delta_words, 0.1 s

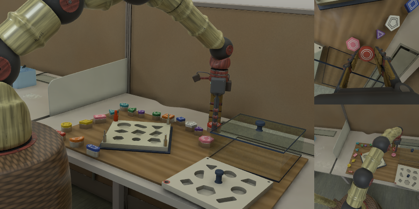R 234 478 1286, 0 100 0, 16 0 99, 51. Base. Camera 564, 1 31 95, 100 -4 0

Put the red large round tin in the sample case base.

R left 52 up 1 away 12 ccw 1 close 6 B500500500
